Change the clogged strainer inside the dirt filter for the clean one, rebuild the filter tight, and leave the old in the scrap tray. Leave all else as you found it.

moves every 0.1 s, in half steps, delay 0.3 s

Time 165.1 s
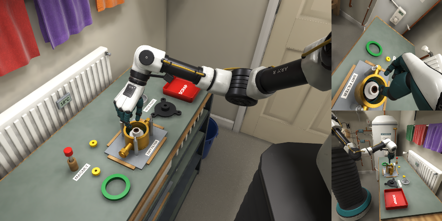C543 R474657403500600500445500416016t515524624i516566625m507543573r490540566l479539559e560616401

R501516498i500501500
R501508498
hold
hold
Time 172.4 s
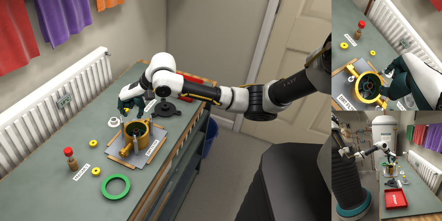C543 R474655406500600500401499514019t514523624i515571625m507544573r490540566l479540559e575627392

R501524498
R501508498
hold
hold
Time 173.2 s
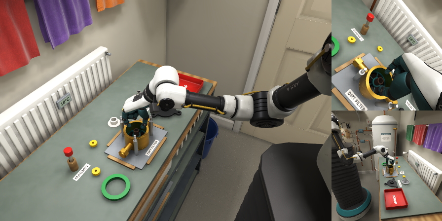C543 R474664405500600500401500514019t515523624i515570625m507544574r490540566l479539560e576629389

R502522497r500500501
R501516498l500500501
R499510497i500501500
R499506497
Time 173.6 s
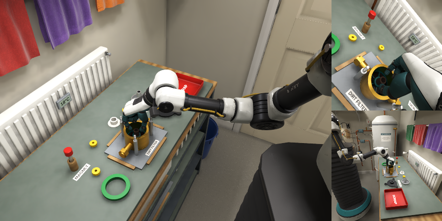C543 R474669405500600500401500513016t515525624i515569625m507544574r490540566l479539559e577630387

hold
R501498498
hold
hold
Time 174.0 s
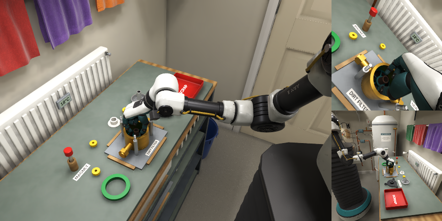C543 R474671404500600500401499513017t515524624i515569625m507544575r490540566l479539560e576631386

Rt500505500i500496500
hold
Ri500495500
Rt500504500i500495500
Ri500495500
Rt500504500i501495500
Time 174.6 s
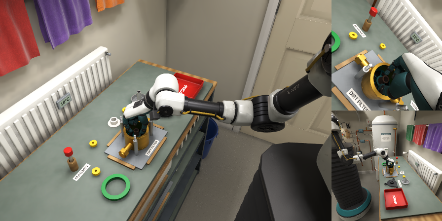C543 R474671404500600500401499513011t515529624i515566625m507544575r490540566l479539560e576631386

Rt500501500i500499500
Rt500505498i501494498m500500499r500500499l500500499
Rt501510497i502489496m500500497r500500497l501500497
Rt501513496i502487495
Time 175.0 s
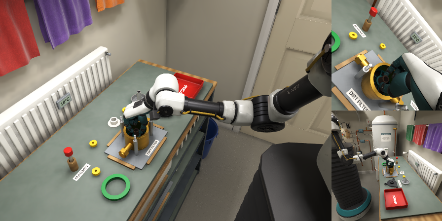C543 R474671404499600500401499513008t515530625i515562626m507544575r490540566l479539560e576631386

R501494498i502488496m500500497r500500497l501500497
R501486498t501514496m500500497r500500497l501500497
R501474498m500500497r500500497
R501460498m500500497r500500497l500500498
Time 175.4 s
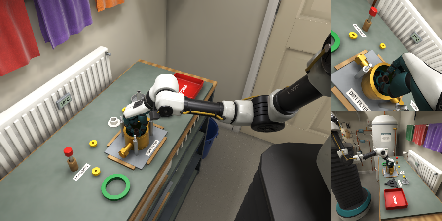C543 R474670405500600500401500513006t515531624i516560625m507544571r490540563l479539557e576631386

R499444497t502513496m500500497r500500497l500500498
R499434497
R499430497m500500497r500501498l500501498
R501428498
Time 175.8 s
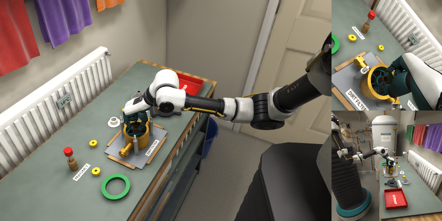C543 R474663405499600500401499513006t515532624i516561625m507544567r491540559l479539554e576629389

R501430498m500500497r499501498
R499434497
R507448508498510499500m500501498r499501499l500501499
R518460529498530499500
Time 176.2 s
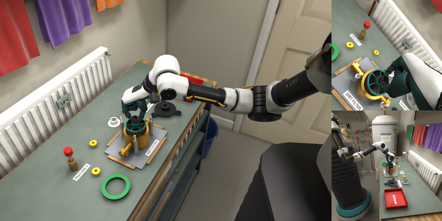C543 R474651405499600501401499514006t515532624i516561625m507544565r490541558l479540552e575626394

R536474559501556498500
R554486589501580498500r500502499l500501499
R566498612500592500500
R570508621502594501500
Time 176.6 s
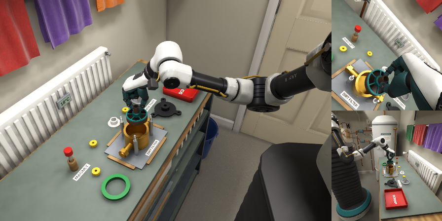C543 R477643410500600500405500532006t515532624i516561625m507545563r490541557l478541551e577622400

R570518621502588501500
R569526618500580500500
R569532618501570498500
R569538618501562498500
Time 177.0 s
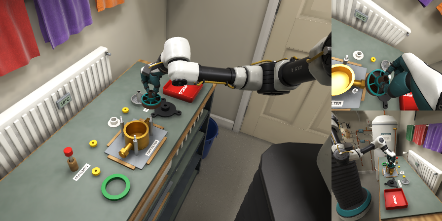C543 R492646437500600500447500585006t515532624i516561625m507545563r490543556l478542551e585612411

R571540619503554499500
R571540619502546501500
R569538618502536501500
R569536618500528500500
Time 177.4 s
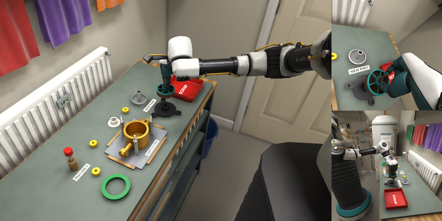C543 R504653458500600500481500598006t515532624i516561625m507545563r490543556l478542551e589603418

R564532604500520500500
R549524580503512499500
R528516548503506499500
R513506518
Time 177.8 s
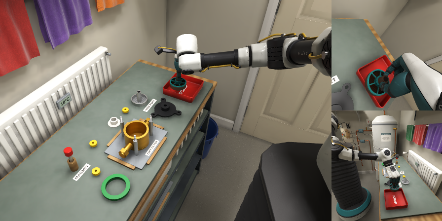C543 R518662484500600499503501600006t515532624i516561625m507545563r490543556l478542551e590598421

hold
hold
hold
R499504493
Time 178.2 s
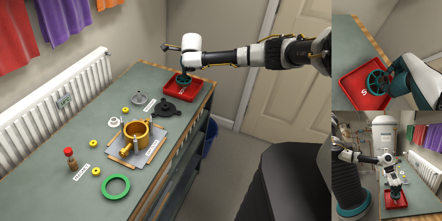C543 R521664488500600500505500600006t515532624i516561625m507545563r490543556l478542551e589599420

R500512491502500501500
R500524491
R500532496
R499532497
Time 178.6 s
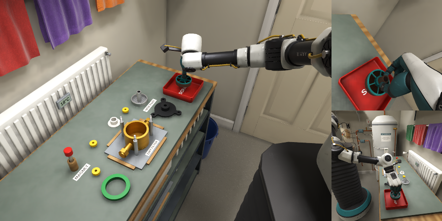C543 R521666488500600501505499600006t515532624i516561625m507545563r490543556l478542551e589600420

R499526497
R502516497
R502506497
R502500497
